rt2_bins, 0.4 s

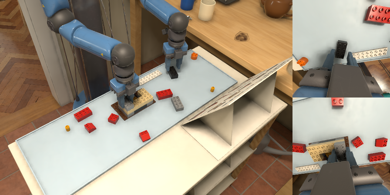R 434 -145 72, 1 0 -100, -1 -100 0, 30. L 377 156 54, 0 0 -100, -38 -92 0, 41. Base. Camera 974 -502 804, -51 44 -74, 63 78 3

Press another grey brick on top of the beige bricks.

0 128 128 128 128 128 128 251 127 128 114 128 127 126 143 128 128 128
